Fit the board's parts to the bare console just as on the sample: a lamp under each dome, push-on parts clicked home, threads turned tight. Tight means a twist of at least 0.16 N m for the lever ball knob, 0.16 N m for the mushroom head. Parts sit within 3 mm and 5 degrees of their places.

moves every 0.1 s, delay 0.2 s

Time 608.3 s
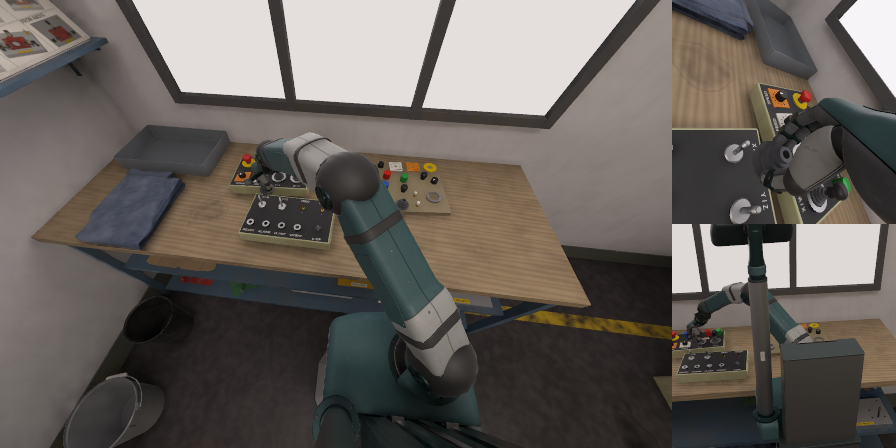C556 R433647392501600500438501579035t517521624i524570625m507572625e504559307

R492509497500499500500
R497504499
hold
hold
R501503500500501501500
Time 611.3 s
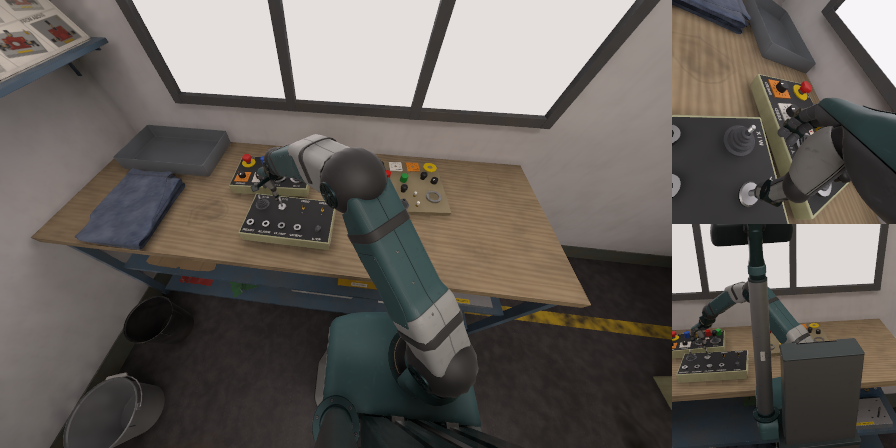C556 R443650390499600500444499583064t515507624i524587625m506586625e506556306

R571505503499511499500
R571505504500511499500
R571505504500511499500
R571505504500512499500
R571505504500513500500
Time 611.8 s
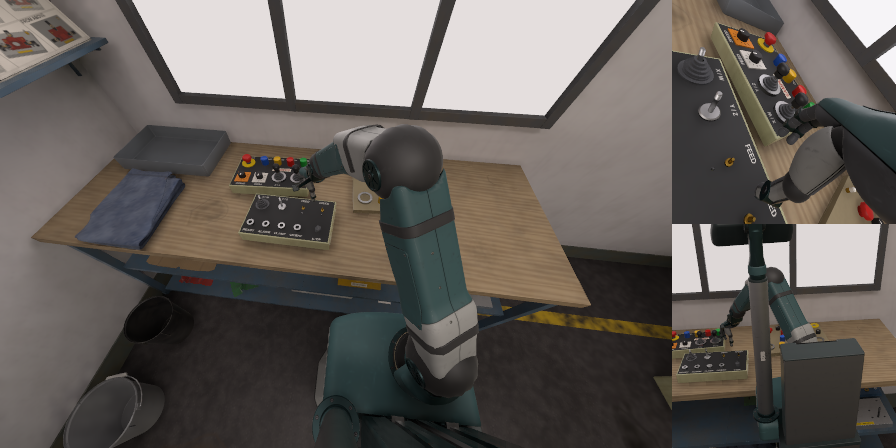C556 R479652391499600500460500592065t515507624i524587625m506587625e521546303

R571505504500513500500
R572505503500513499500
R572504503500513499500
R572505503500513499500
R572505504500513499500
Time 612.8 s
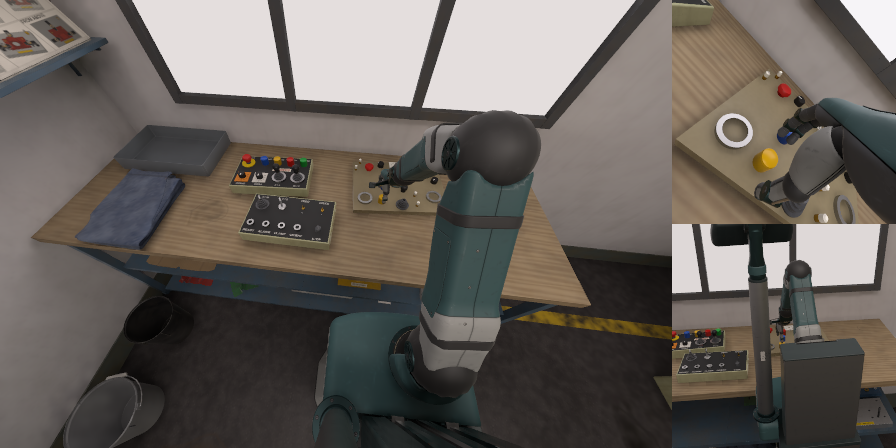C556 R550657393500600500507500600065t515507624i524587625m506587625e547541302

R536514501500507500500
R523516501
R511512500500501499500
hold
hold
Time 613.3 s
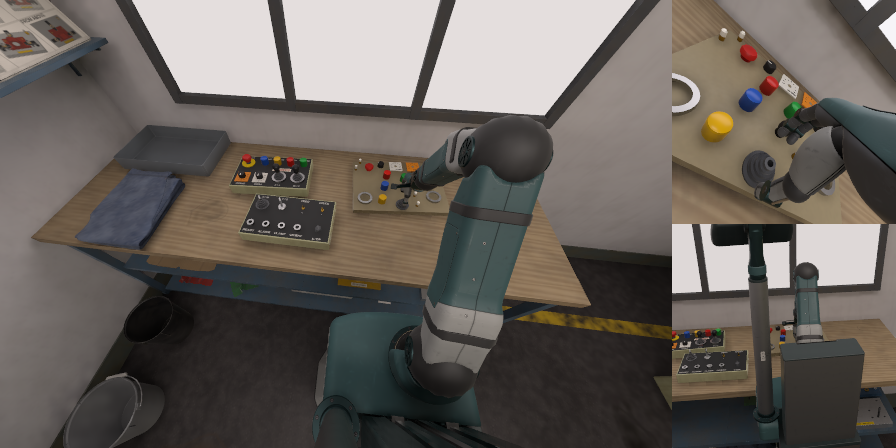C556 R569664394500600500520500598065t515507624i524587625m506587625e556546307

hold
R501509500t500506500i500494500m500495500
R500519500
R500522500t500506500
R500519500t500505500i500495500m500495500
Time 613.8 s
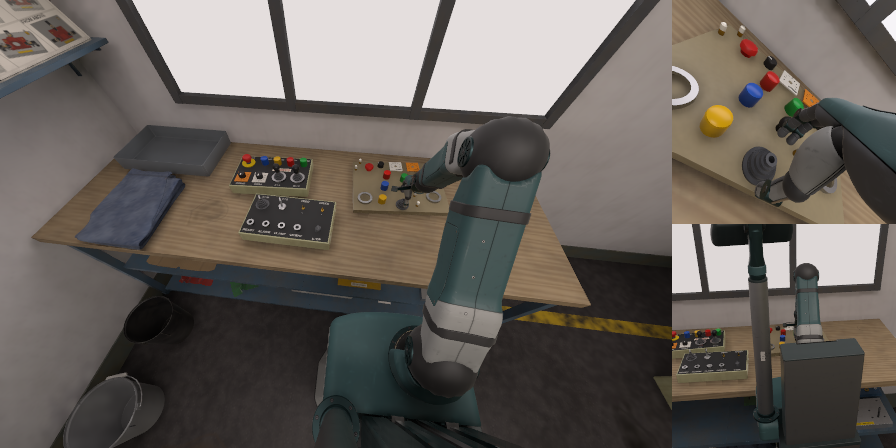C556 R570668394500600500520500598057t515511624i524583625m506583625e556548309

R500512500t500504500i500495500
R500507500t500504500i500495500m500496500
Rt500504500i500495500m500496500
Rt500504500i500495500m500496500
Rt500504500i500495500m500496500
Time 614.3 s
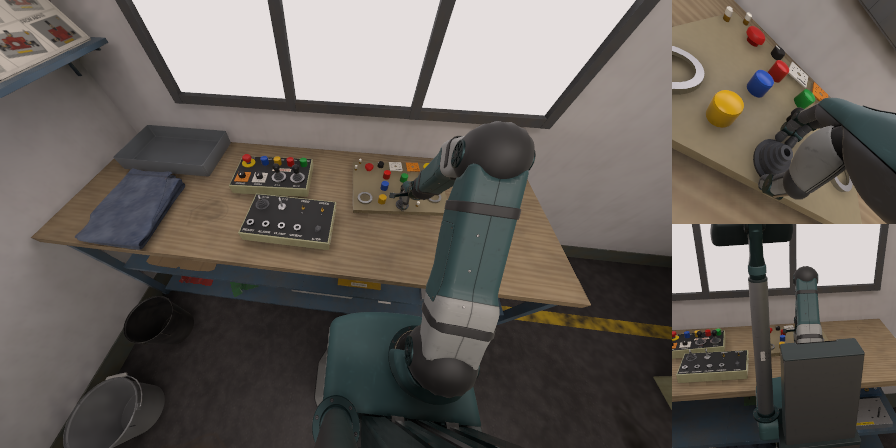C556 R570674394500600500520500598046t515516624i524577625m506578625e557551312

Rt500504500i500495500m500496500
Rt500504500i500495500m500496500
Rt500499500i500495500m500496500
Rt500501500i499499500m500501500
Rt500509499i499497499m500498499
Rt501515498i499495499m500496499
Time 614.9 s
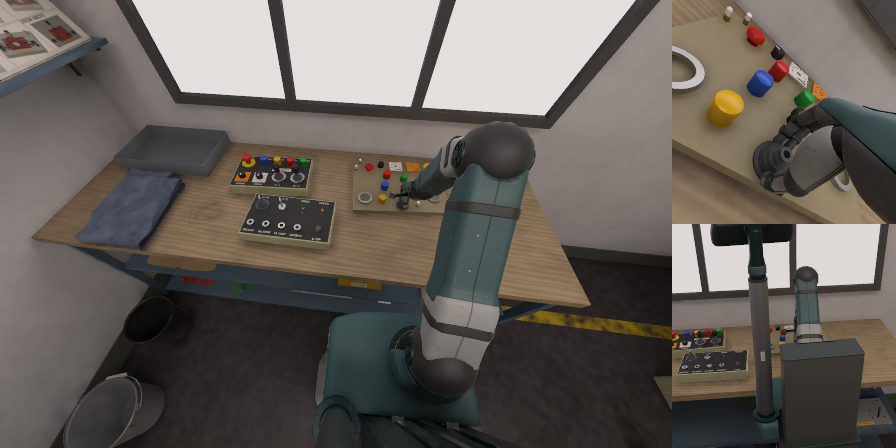C556 R570673394500600500520500598037t515518624i524570626m506572625e557551312

Rt501508499i500498500m500498500
R500499500t501506499i500497499
R500491500t501505499m500497499
R498481500i499496499m500496499
R489472499500498500500t501508499i499494500m500494499
R477468499500496500500t501510498i499494499
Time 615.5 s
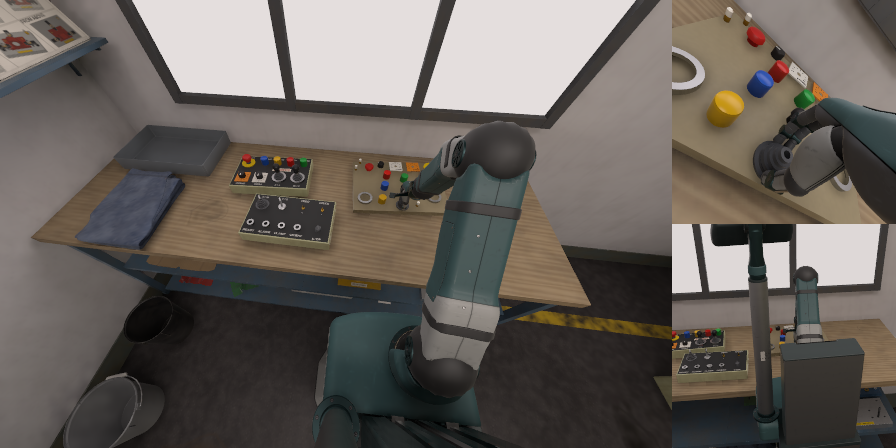C556 R569672393500600500520500598036t515521624i524571625m506573625e557550311

R460473498500492500500
R446480497500489500500t501513498i499493499m500493498
R437487496500487500500
R434490496500487500500t501515497i499492498m500492497
R434492496499487500500
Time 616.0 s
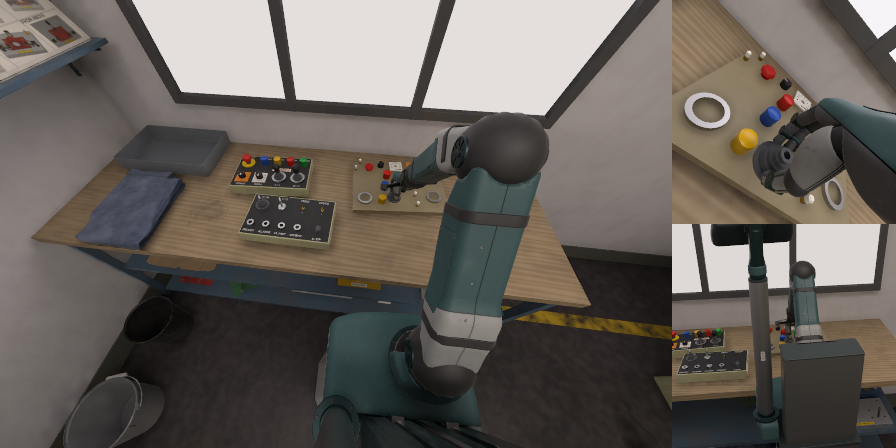C556 R551658392500600500507500600035t515521624i524570626m506572626e547541302

R434492496499487501500t502517497i499491498m500491497
R433492496500487501500
R432492496500487501500t502519496i499490498m500490497
R432492495500487500500
R433493495500487500500t502521495i498489497m499489496
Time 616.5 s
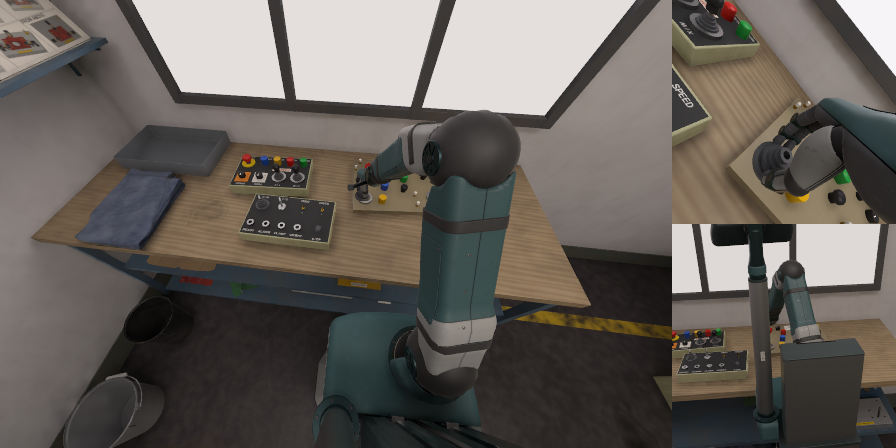C556 R519654391500600500483500599035t515521625i524569626m506572626e536540300

R433492495500488501500
R433492495500488501500
R433492495500488501500
R434492495500489501500
R434491495500489501500
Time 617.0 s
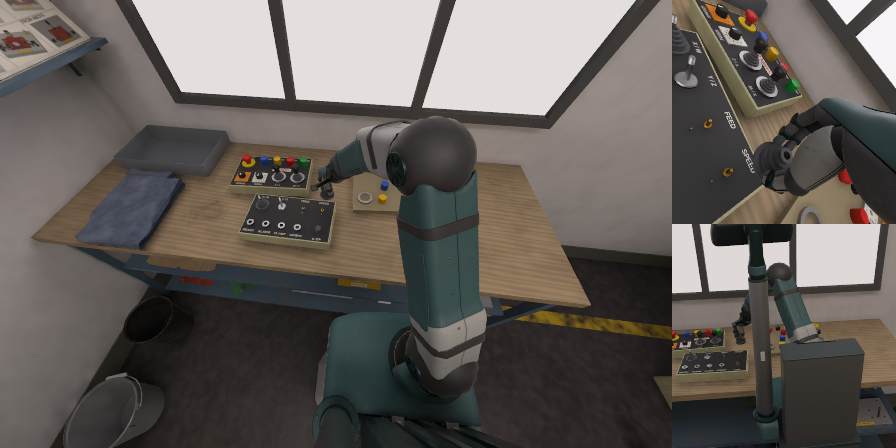C556 R485650389501600500462501592034t515521624i524569626m506572626e524543300

R435493495500489500500
R442496495500491500500
R451500495500493501500
R467507496501495501500
R481513498
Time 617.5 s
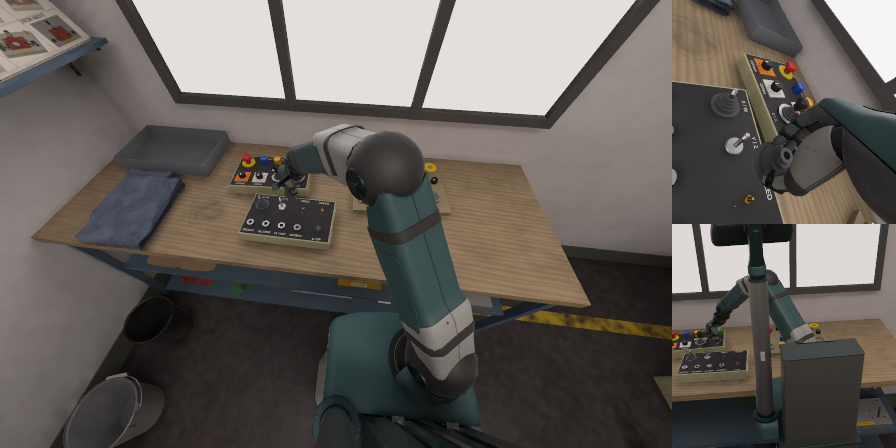C556 R456647387501600499446501584034t515521624i524569626m506572626e515548301

R491510499
R497504499500500500500
hold
R500500500500500500500
hold
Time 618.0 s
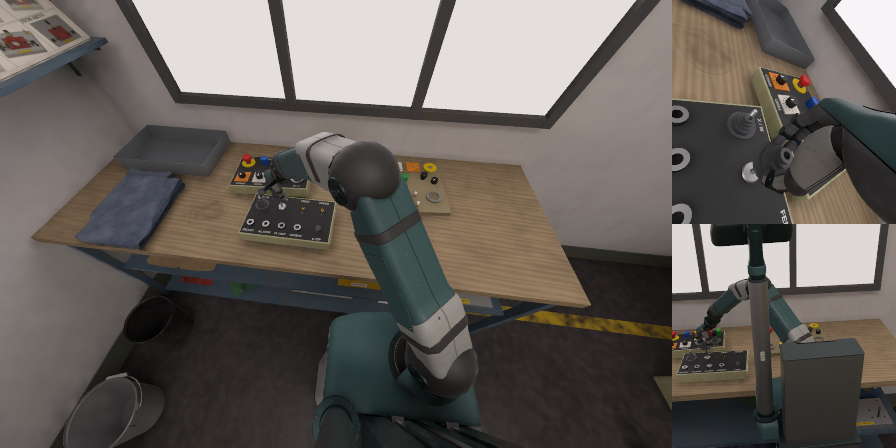C556 R446650386500600500442500582034t515521624i524569626m506572626e509552303

hold
R501503500
R501506501499501500500
R500508501
R500508500
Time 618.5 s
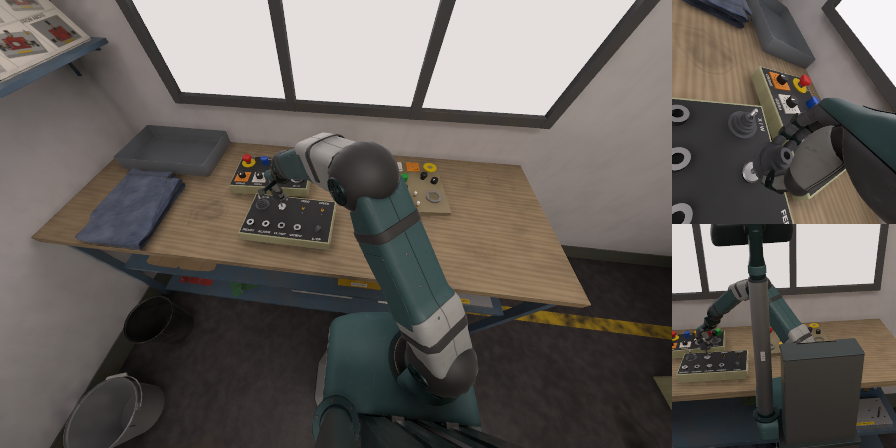C556 R446651387500600500443500582034t515521624i524569626m506572626e509552304

R500508500
R500509500
R500516500
R501523500
R501527500
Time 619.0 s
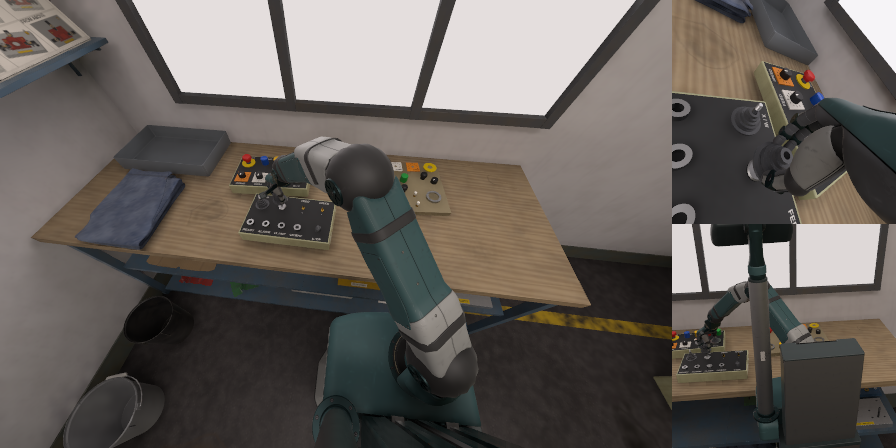C556 R446656387500600499443501582034t515521624i524569626m506572626e508554305

R500526500
R500516500
hold
hold
Rt502516497i499492498m500492497
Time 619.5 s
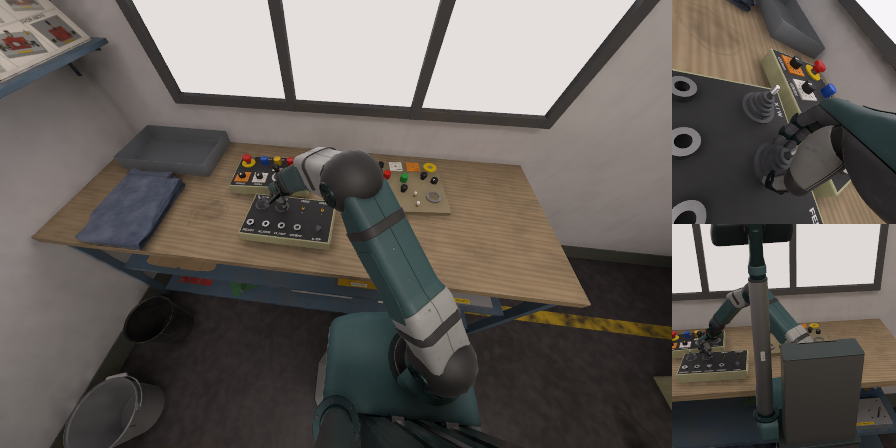C556 R446666387500600499443501582035t514521624i524569626m506571625e506560309

R500500500t501505499i500497499m500497499
R501492500t500499500i500501500m500501500
R502482500t500497500i500503500m500503500
R511471502500502500500t500495500i500506500m500506500
R524469504500504500500t500484500i500518500m500516500
R542478508500507500500t500477500i500525500m500523500
R557490511500509500500t501482500
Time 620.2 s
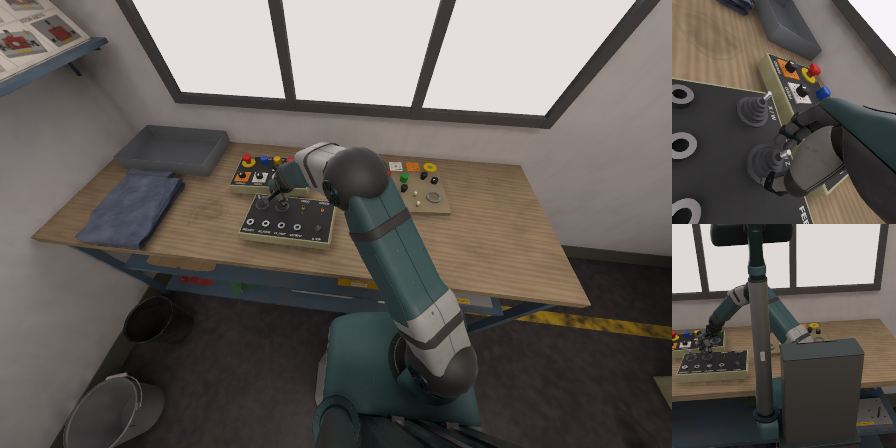C556 R449658387500600499445501583043t514517624i524574626m506576625e510553306

R565500513500511500500
R566504513500511500500m501503499
R567505513500512500500m501501500
R568505514500512499500
R568505514500512499500
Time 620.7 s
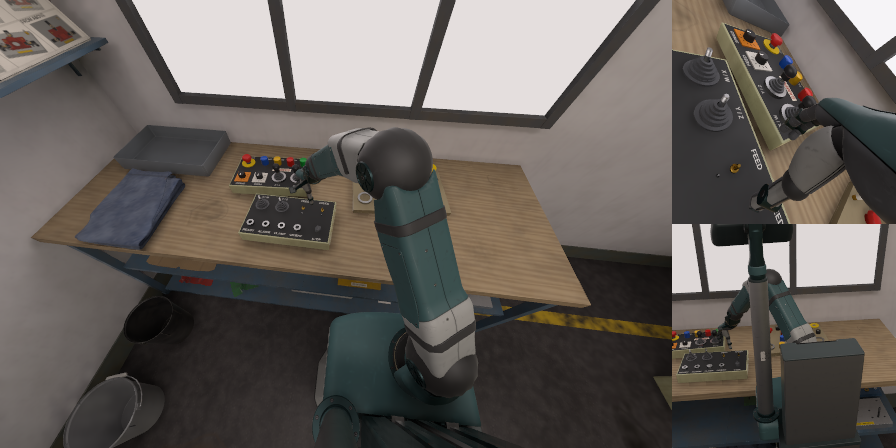C556 R479655392500600499460500592086t515496625i524597626m506597625e523547305

R568505513500512499500
R568505513500512500500
R567505513500512500500
R559507512500511500500
R549510510500509499500
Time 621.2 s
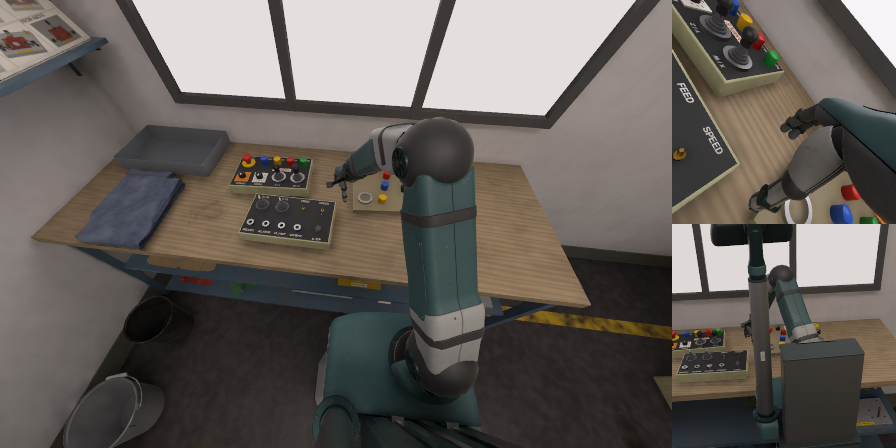C556 R509657398500600500479500598086t515496625i524597626m507598625e533546307

R534514507500506499500
R521517504
R510512501
R504505500501501500500
hold
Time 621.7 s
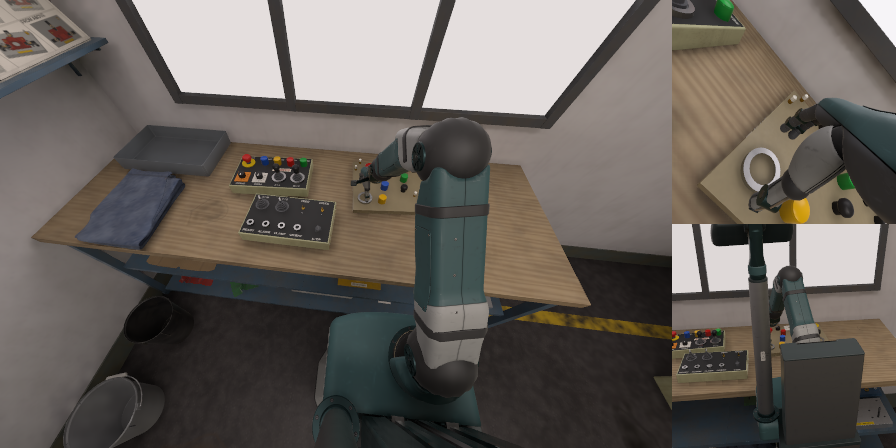C556 R531664402500600499493501600086t515496625i524597626m507598625e541549312

R501499500500500500500
hold
hold
R500510500t500504500i500496500m500495500
R500519501
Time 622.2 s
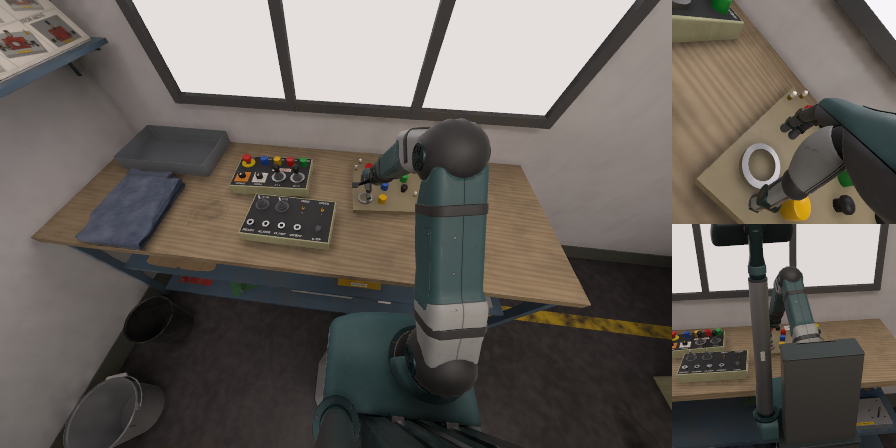C556 R531665402500600500493500600086t515496625i524597626m507598625e541549312

R500523501t500504500
R500519500t500504500i500497500m500495500
R500513499t499504500i500497500m500495500
R500507500t499504500i500497500m500495500
Rt500503500i500497500m500495500
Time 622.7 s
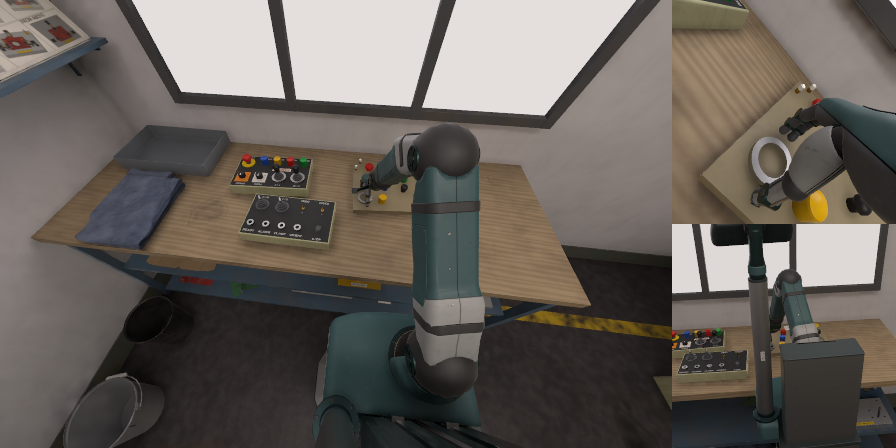C556 R531673402500600500493500600076t516501625i524593626m507592625e541554316

Rt500503500i500497500m500495500
Rt500503500i500497500m500495500
Rt500503500i500497500m500495500
Rt500503500i500496500m500495500
Rt500504500m500495500
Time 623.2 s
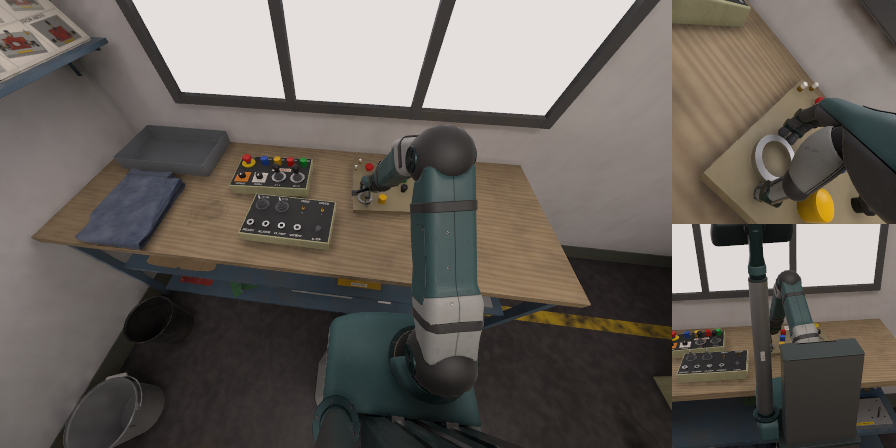C556 R531674403500600500493500600066t515506625i524588626m507586625e541555317

Ri500496500m500495500
Rt500504500i500496500m500495500
Rt500499500i500496500m500501500
Ri500496500m500501500
Ri500496500
Ri500495500
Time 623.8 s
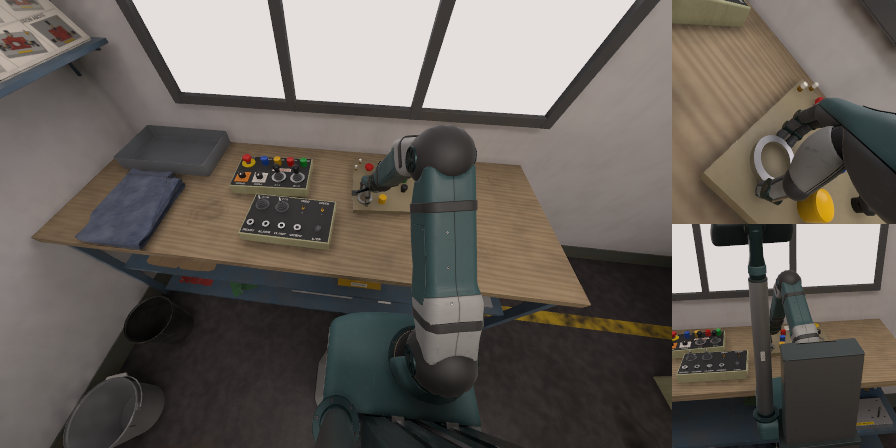C556 R531674403500600500493500600059t515508625i524582626m507581625e541555317

hold
Rt500505500i500498500m500498500
Rt501516499i499494499m500493499
Rt502525497i499489498m500488497
Rt502526496i499487498m499488497
Rt502527496i499484498m499486497
Rt502527495
R500500499m500487497
R496493499
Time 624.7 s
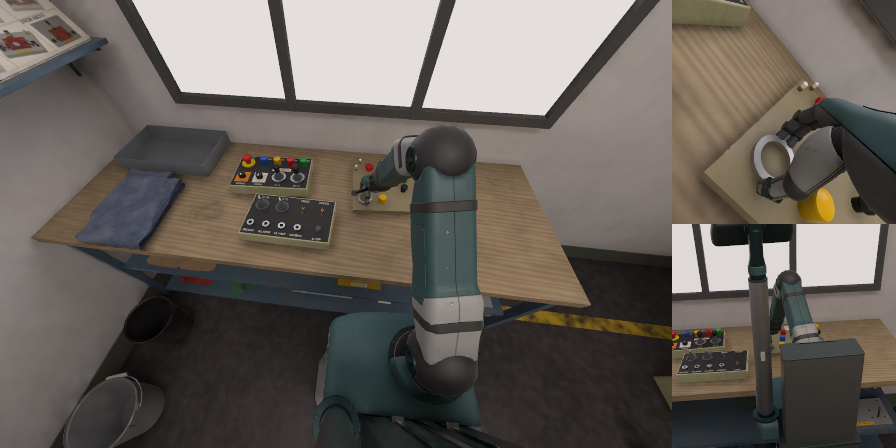C556 R531674403500600500493500600053t515511625i524579625m506578625e541555317

R489484498500498500500
R476479497500495500500
R462480495500492500500
R447482493500490500500
R437482492500488500500
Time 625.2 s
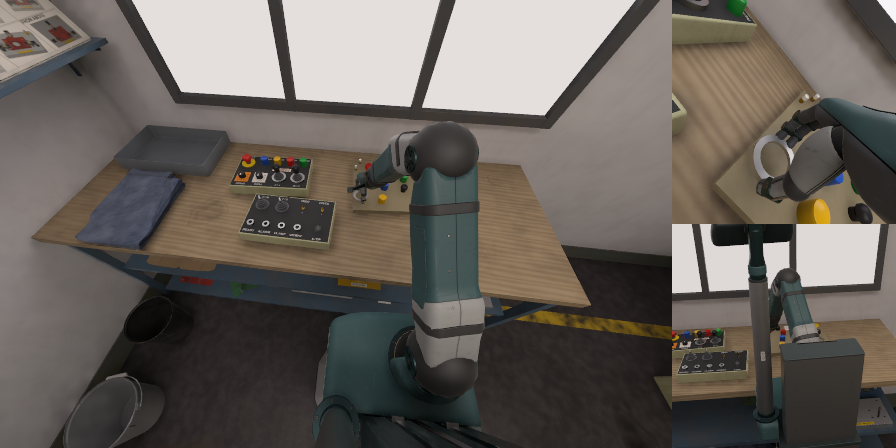C556 R524668402500600500489500599053t515511624i524579626m506578625e539552314

R433482491500488500500
R431482491500488500500
R431483490500488500500
R431483490500488500500
R431483490500488500500
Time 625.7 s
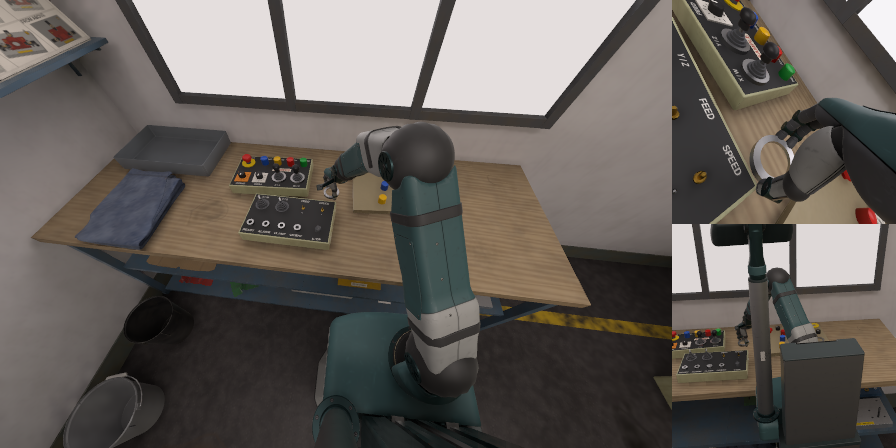C556 R489658397500600500466500594053t515511624i524579626m506578625e525549308

R430483490500489500500
R431483490500489501500
R431483490500489501500
R431483489500490500500
R433484490500490500500
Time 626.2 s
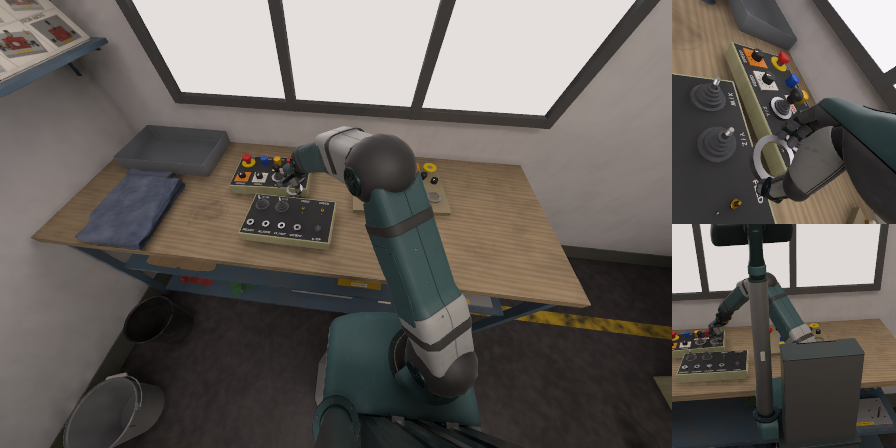C556 R454649393500600500447500585053t515511624i524579626m506578625e513552306

R440492491500492501500
R451502492500493501500
R469513495
R486519497
R496515498
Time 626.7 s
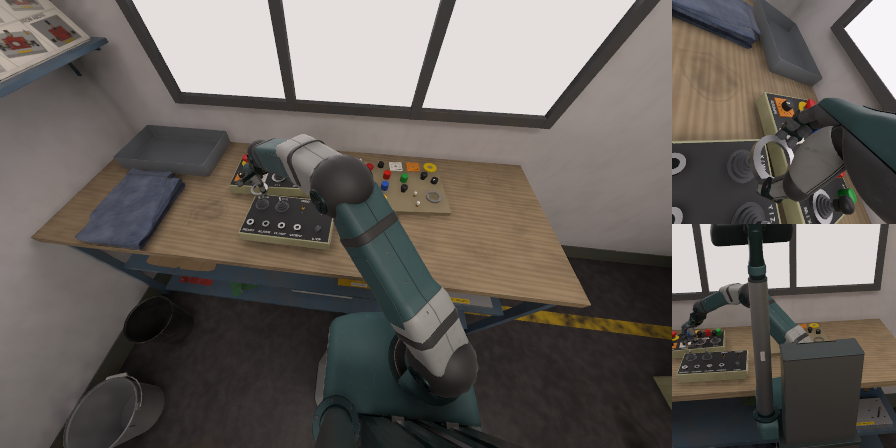C556 R428646390501600500436501577053t515511624i524579626m506578625e502560306

R499506499
hold
hold
R501506501500501501500t501527495
R502513502499503502500
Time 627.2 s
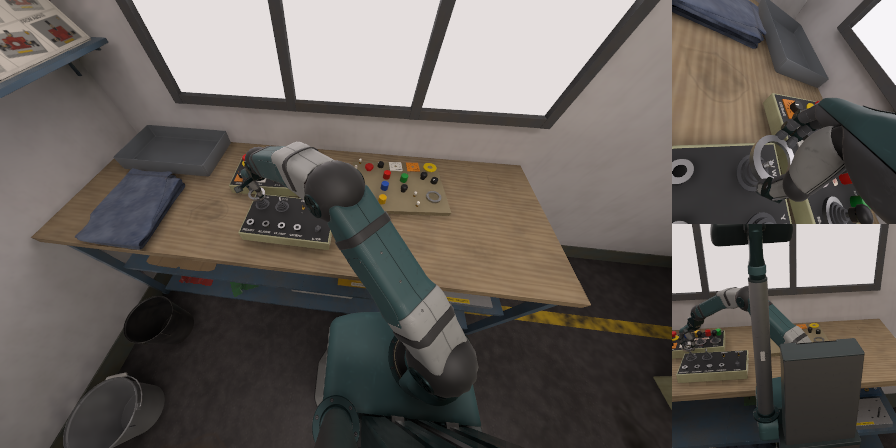C556 R426651389500600500436500577053t515511624i524579626m506578625e499564307

R502517502
R501517501
R500517500
R500516500
R500513500
